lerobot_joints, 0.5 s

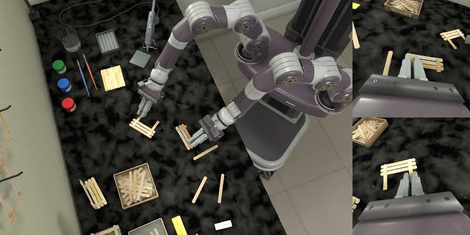R joints 36 28 33 94 120 34 28, 533 -406 768, 77 3 -64, 4 -100 0, 10. L joints -43 44 8 107 26 -36 169, 508 -155 770, 74 -35 -57, -42 -91 0, 10. Torso joints 534. Camera 911 124 2082, -31 -28 -91, -61 79 -3
{"right_j1.pos": 36.4, "right_j2.pos": 27.9, "right_j3.pos": 33.2, "right_j4.pos": 94.3, "right_j5.pos": 120.5, "right_j6.pos": 33.7, "right_j7.pos": 27.8, "right_grip.pos": 11, "left_j1.pos": -43.2, "left_j2.pos": 44.4, "left_j3.pos": 8.2, "left_j4.pos": 106.6, "left_j5.pos": 25.7, "left_j6.pos": -35.8, "left_j7.pos": 169.2, "left_grip.pos": 11, "t1.pos": 533.6}

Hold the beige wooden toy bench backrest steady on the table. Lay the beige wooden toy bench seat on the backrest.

{"right_j1.pos": 36.2, "right_j2.pos": 28.2, "right_j3.pos": 33.1, "right_j4.pos": 94.2, "right_j5.pos": 120.2, "right_j6.pos": 33.5, "right_j7.pos": 28.3, "right_grip.pos": 9, "left_j1.pos": -43.7, "left_j2.pos": 44.0, "left_j3.pos": 6.3, "left_j4.pos": 105.0, "left_j5.pos": 29.7, "left_j6.pos": -32.0, "left_j7.pos": 165.3, "left_grip.pos": 8, "t1.pos": 533.2}
